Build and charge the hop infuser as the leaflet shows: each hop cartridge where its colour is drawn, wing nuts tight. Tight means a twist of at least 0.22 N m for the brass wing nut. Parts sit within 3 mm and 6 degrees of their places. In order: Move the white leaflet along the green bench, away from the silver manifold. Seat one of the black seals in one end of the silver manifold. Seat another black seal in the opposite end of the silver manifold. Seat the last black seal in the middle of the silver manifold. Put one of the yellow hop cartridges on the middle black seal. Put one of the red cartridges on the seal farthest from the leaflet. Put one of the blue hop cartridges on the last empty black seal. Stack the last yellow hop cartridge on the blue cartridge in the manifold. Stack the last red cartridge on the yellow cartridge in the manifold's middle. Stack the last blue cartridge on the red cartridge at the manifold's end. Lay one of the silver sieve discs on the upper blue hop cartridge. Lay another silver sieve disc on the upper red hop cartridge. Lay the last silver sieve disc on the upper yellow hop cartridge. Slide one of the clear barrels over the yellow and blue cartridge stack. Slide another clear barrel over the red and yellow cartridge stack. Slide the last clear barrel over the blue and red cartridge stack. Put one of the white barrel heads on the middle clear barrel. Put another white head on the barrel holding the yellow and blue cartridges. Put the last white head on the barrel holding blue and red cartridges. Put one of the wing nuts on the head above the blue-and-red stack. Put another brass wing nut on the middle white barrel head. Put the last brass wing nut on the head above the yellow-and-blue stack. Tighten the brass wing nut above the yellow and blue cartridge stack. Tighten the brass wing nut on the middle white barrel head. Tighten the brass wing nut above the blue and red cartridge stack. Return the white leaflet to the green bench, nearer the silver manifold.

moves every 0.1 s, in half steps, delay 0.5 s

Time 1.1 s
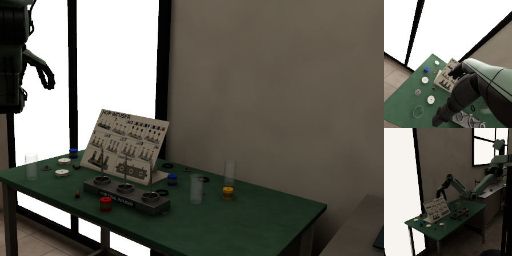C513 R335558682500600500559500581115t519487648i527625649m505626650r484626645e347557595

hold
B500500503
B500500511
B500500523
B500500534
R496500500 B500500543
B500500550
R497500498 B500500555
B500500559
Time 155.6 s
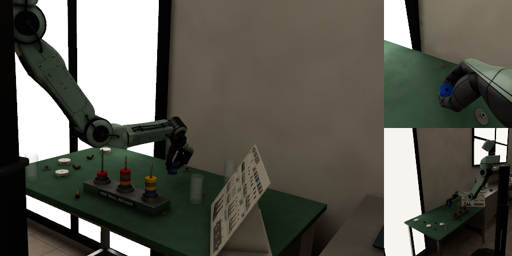C513 R487636679470593522559500581034t519529648i531581650m508582650r487551567e423579586

R421444468499490502500
R417448466499490502500
R415452467499490502500
R413454466499490502500
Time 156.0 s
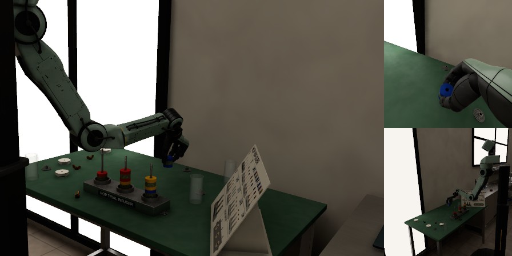C513 R478625676470593522556499583034t519529648i531581650m508582650r487551567e416584582

R413458466499488502500
R414460464499488502500
R411462464498490503500
R409466463498490503500
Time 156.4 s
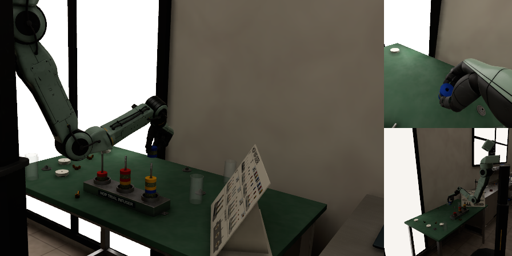C513 R460613668470593520551499586034t519529648i531581650m508582650r487551567e405590575

R408470462499490502500
R409476463499490502500
R419490467499490502500
R435504472501492503500
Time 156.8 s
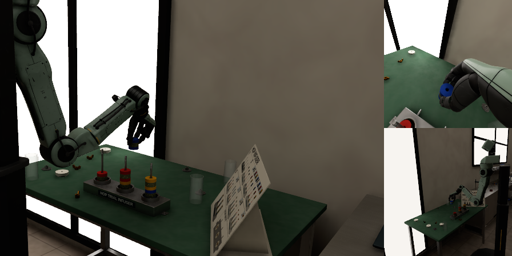C513 R444605661469593517545498589034t519529648i531581650m508582650r487551567e398592570

R459516483
R483520494499496502500
R496514500
hold
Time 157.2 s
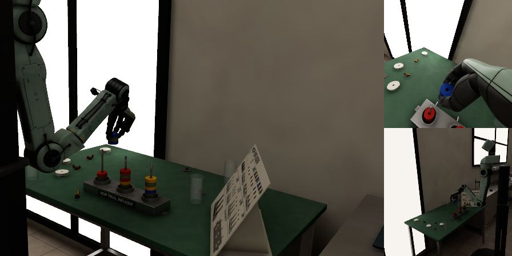C513 R422599652468594515539499592034t519529648i531581650m508582650r487551567e386595561

R500500500499500502500
hold
hold
hold
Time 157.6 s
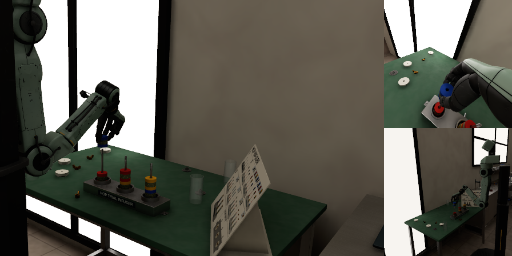C513 R416602650467593514536499593034t519529648i531581650m508582650r487551567e382596556

R500504500
R500510500498500499500
R498514499
R498520499
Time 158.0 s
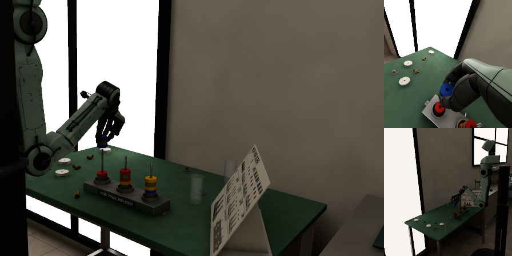C513 R416602650466593514536500593034t519529648i531581650m508582650r487551567e382596556

R500530500
R500540500
R500552500
R500558500
R500560500
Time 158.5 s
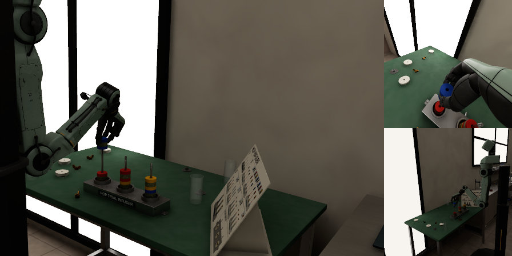C513 R416604650467593513536500593034t519529648i531581650m508582650r487551567e381596555

R500560500
R500552500
R500540500
R500526500
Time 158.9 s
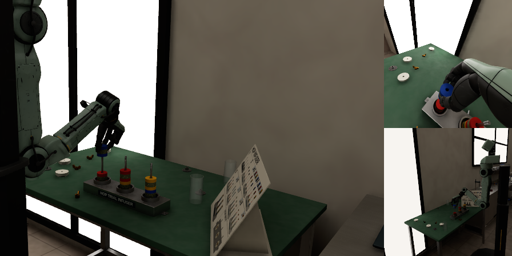C513 R416613650466593513536500593034t519529648i531581650m508582650r487551567e379596552

R500514500
hold
hold
Rt501513497i499493499m500493498r500501500
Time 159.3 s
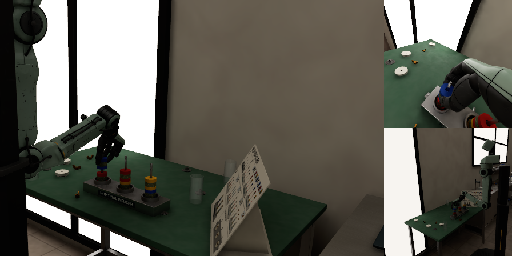C513 R416626650466593513536500593034t519529648i531581650m508582650r487551567e376596549

R500498500t500505499i500498499m500498499r500501500
Rt500499500i500501500m500501500r500499500
R500496500r500499500
R500488500t500499500i500501500m500501500
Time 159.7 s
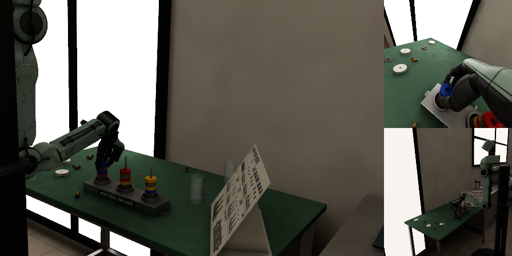C513 R416629650467593513536500593034t519529648i531581650m508582650r487551567e375596548

R500474500i500501500m500501500
R500454500t500497500i500503500m500503500
R499440502t500493500i500507500m500506500r500499503
R486444510499498497500t500492500i500510500m500508500r500499506
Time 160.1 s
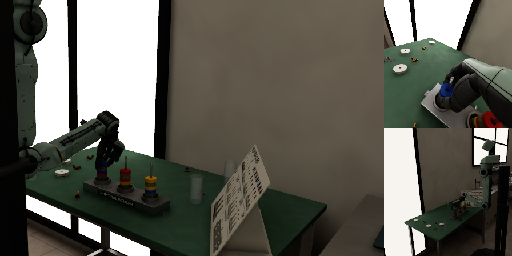C513 R416629650467593513536500593036t519527649i531582650m508584650r487551567e375596548

R469458523498496496500t500495500r500498509
R445478541497494493500
R425492554497494491500r500499506
R416504560497494491500
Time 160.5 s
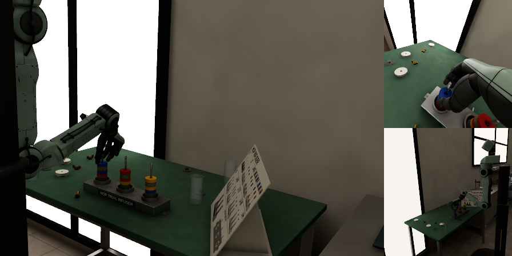C513 R416621650467593513536500593041t519525649i531584650m508586650r487551567e376596549

R415510562498492492500
R416518560498492492500
R419520560498492492500
R419522560498492492500
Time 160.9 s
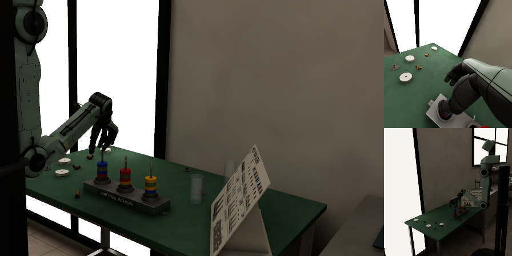C513 R405614658472595510533500594055t519519649i531593650m508593650r487548577e379596553

R418524561499494490500
R419528560499494490500
R419530560500492493500
R420532558500492493500
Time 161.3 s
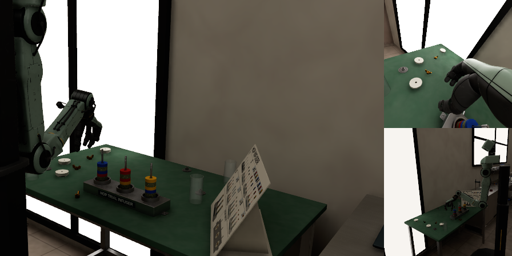C513 R389617670478597506528500596055t519519649i531593650m508593650r487548579e380596558

R421534556499494490500
R421536556499492490500
R423538557501492491500
R426544557501494491500
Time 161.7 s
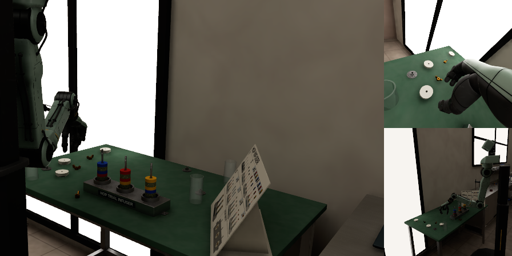C513 R371623683485599503523500597055t519519649i531593650m508593650r487548579e379595568

R428548553501494491500
R439550544501494491500
R455550533500494493500
R476542518
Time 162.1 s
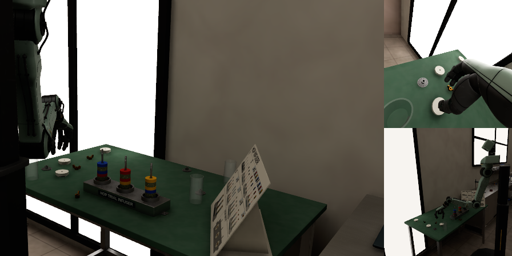C513 R354630696492600501517500598055t519519649i531593650m508593650r487548579e373592581

R494532506
R504518498
hold
hold
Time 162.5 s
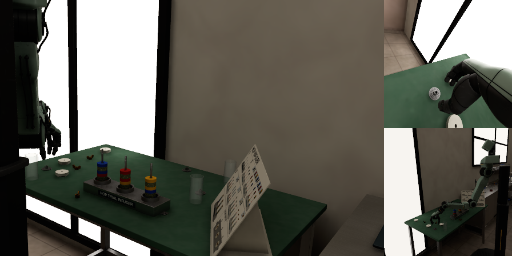C513 R339641707500600500513500599055t519519649i531593650m508593650r487548579e366587593

hold
hold
R502506501500498500500t501504500i500497500m500496500
R502510501t501505500i500495500m500495500
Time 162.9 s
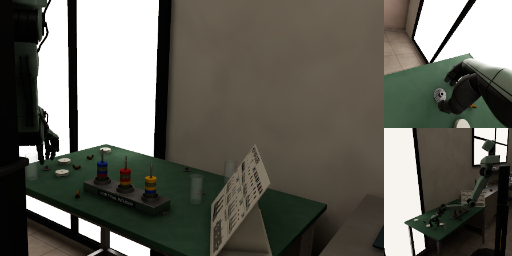C513 R337646708500600500512500599055t519519649i531593650m508593650r487548579e364585596

R502518501t500505500m500495500
R500524500t500504500i500495500m500495500
R500526500t500504500i500495500m500495500
R500522500t500504500i500495500m500495500
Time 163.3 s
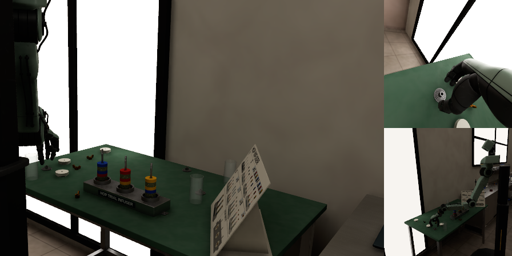C513 R337646708500600500512500599055t519519649i531593650m508593650r487548579e364585595

R501516498t500504500i500495500m500495500
R500510500t500504500i500495500m500495500
R500504500t500504500i500495500m500495500
Rt500504500i500495500m500495500
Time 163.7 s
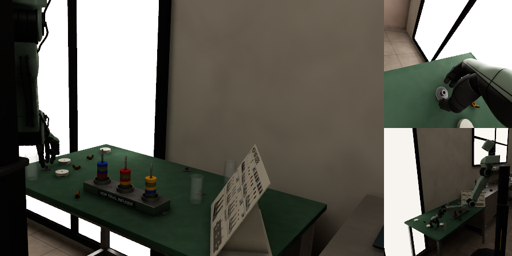C513 R338652708500600500511500599041t520525649i531586650m508585650r487548579e364585596

Rt500504500i500495500m500495500
Rt500505500i500495500m500495500
Rt500505500i500495500m501495500
Rt500505500i499500500m501495500
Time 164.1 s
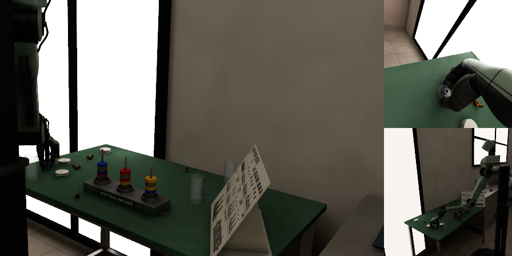C513 R338654708500600500511500599032t520529649i531581650m508580650r487548579e364585596

Rt499500500m500495500
Rm500495500
Rm500495500
Rt500499500m500495500
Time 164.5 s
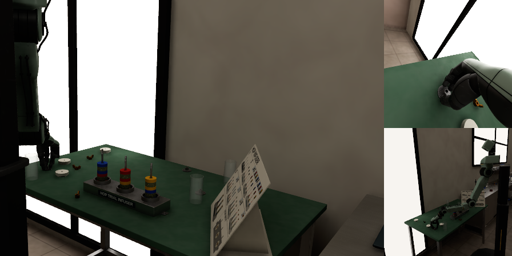C513 R338654708500600500511500599020t520535649i531574650m508573650r487548579e364585596

Rt500502500m500499500
Rt501507499i500498500m500499499
Rt501510498i500496499m499498498r500500497
Rt501510498r500500496
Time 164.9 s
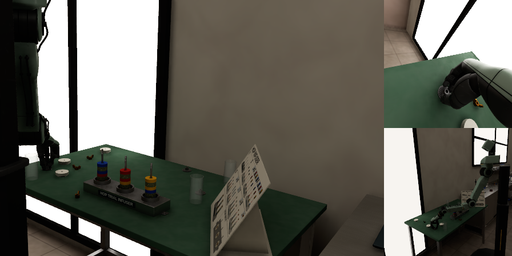C513 R338654708500600500511500599017t519535649i530575650m508568650r487548579e364585596

Rt501509498i500496499m499495498
Rt500507498i500497499r500500497
Rt500506498i499496499r500500497
R500498500r500500497
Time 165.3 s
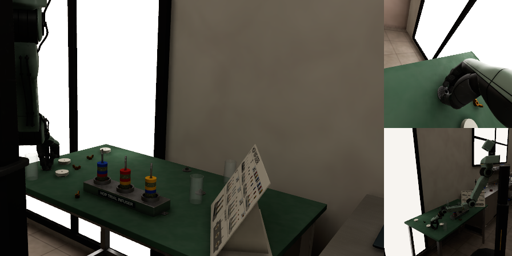C513 R338654708500600500511500599015t519536649i530574650m508566650r487548579e364585596

R500492500t501506499i499495499r500501497
R500480500m500498500r500501497
R500464500t501506498i500494498r500501497
R500452500t501508497i499493498m500497499r500501497
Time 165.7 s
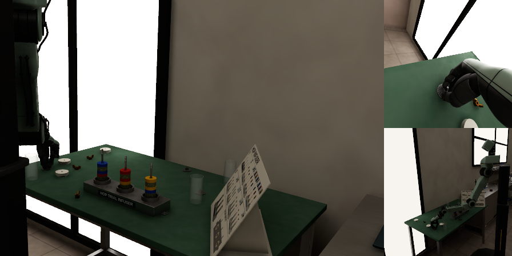C513 R338654708500600500511500599004t520543647i531572649m507562648r487548574e364585596

R500452500t501508498
R500458500r500502498
R500476500m500499500
Ri499492498
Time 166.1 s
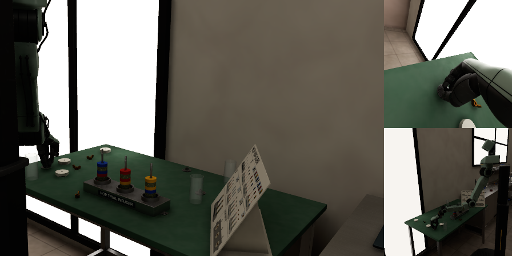C513 R338650708500600500511500599003t520544648i531572650m507561649r487549570e364585596

hold
hold
R504486498t501509498m500498500
R512472493
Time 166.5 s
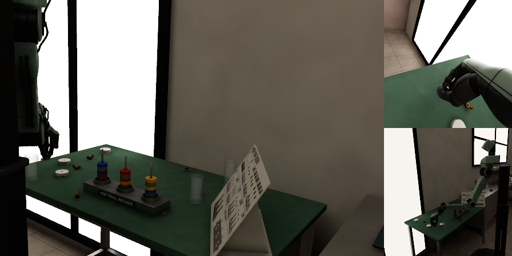C513 R338641708500600500511500599002t520544648i531572650m507560648r487551568e365585595

R530458479
R549446465t502510497i498490497
R564442453
R573446445
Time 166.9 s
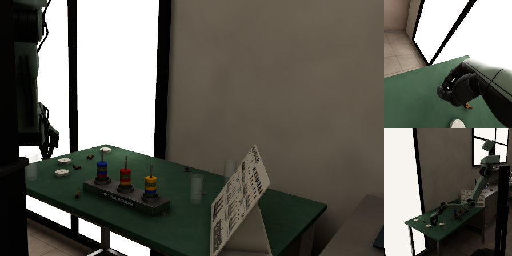C513 R338641708500600500511500599002t519544648i531571650m507560648r487552567e365585595

R577450443500500500500
R580454442
R581458440
R582460439
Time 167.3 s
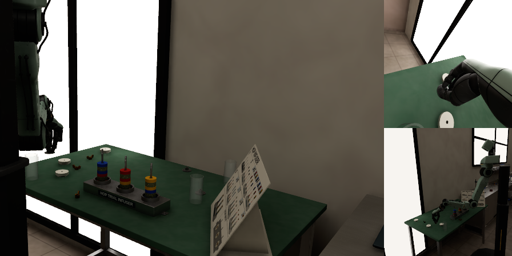C513 R345631703500600501511499599001t519545648i531571650m507559649r487552567e368588591

R584462440
R584464440
R584466440t503510497i498490497
R585468438
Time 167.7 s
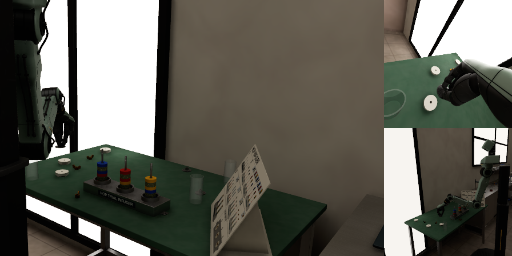C513 R363620690500600502511498599001t519545648i531571650m507559649r487552567e374592579

R586470436
R586472436500500500500
R586476436
R585482438
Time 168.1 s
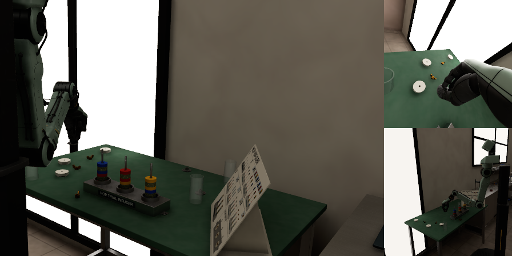C513 R381611676500600502511498599001t519545648i531571650m507559649r487552567e379594570

R579492444
R567504451
R544516469
R519520486t504510497i498489496
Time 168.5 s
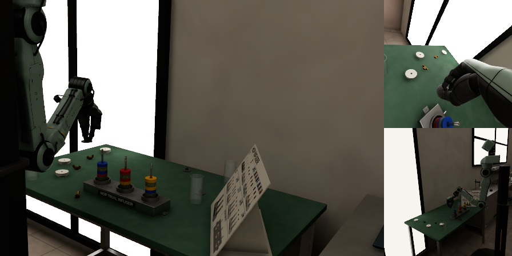C513 R399605662499600503511497599001t519545648i531571651m507559649r487552567e381595562

R505514496
hold
hold
hold
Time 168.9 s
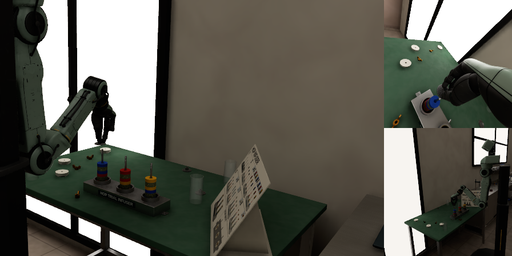C513 R415604650499600503511498599001t519545648i531571651m507559649r487552567e382596558

hold
R503504499502500501500
R503510499
R502512501501500503500m501500501
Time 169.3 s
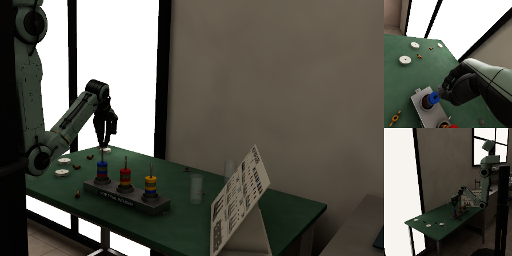C513 R416606649499600502511498599001t520545648i531571650m507558649r487552567e381596556

R500514500
R500520500
R500528500
R500544500
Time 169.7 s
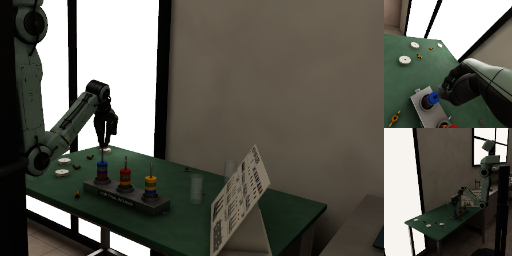C513 R417607649499600502511498599001t520545648i531571650m507558649r487552567e381596556

R500556500
R500548500
R500532500501500498500
R500518500
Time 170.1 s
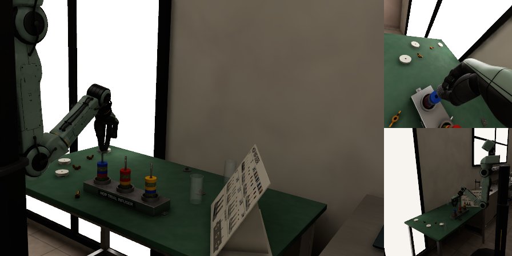C513 R417611650498600502511498599001t520544648i531571650m508559650r487552567e380596554

R500508500
hold
R500502500
hold
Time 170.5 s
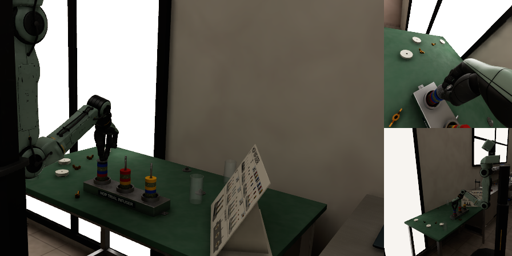C513 R417621650498600502511498599001t520544648i531571650m508558650r487552567e377596550

hold
Rt502505499i499495499
R500500500t500499500i500499500
Ri500501500m500501500
R500500500
R500488500t500499500i500501500m500502500
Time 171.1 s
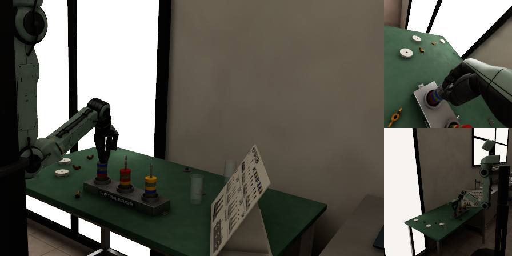C513 R417623649499600503511497599002t520543649i531571651m508558650r487552567e377596549

R500474500i500501500m500503501
R513462501500504500500t500495499i500505499m500507500r500500501
R531460503500510500500t500492500i499507499m500512500r500498506
R562472507500516500500t500490500i499509500m500517500r500497508
R589490510497520501500t499489500i500510500m500517500r500497508
R602502511497520501500t499490500i500509500m500514500r500499506
R605510510498522499500t500494500i500505500r500500504
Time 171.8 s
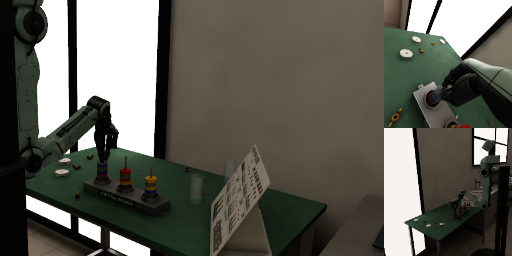C513 R417620649499600503511497599005t520542649i532573651m508560650r487552567e377596550

R606516509499522497500t500498500i500501500r500500503
R605520510499522497500i500498500
R605522510499522497500t500501500
R603526509499522497500
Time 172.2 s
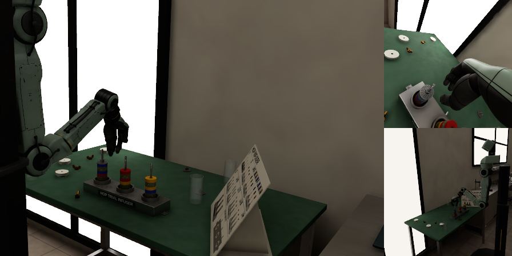C513 R430614651498600502522498598029t520532649i531582650m508577650r487549575e383596557

R603528509499524497500
R602528511499524497500
R601530510499522497500
R599534509499522497500
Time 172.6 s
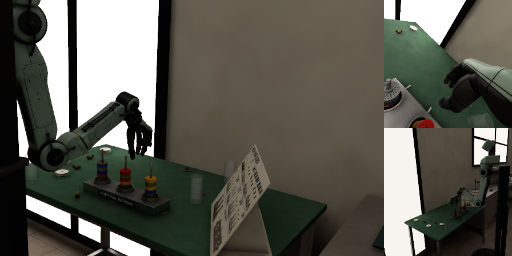C513 R453617653498600502538499593041t519526648i531587650m508585649r487548579e392594565

R601536510500522496500
R600538512500522496500
R593542510499522497500
R589546510499522497500
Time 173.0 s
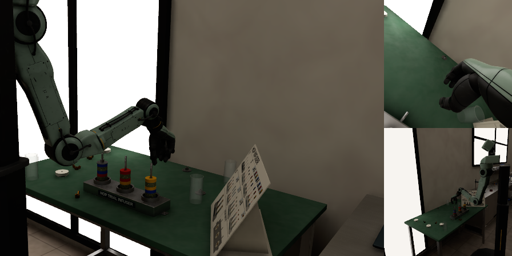C513 R479624655498600501555500584039t520527648i531585650m508585649r487548580e406590574

R578548507499520497500
R562550507502518497500
R536546504502512497500
R511534502
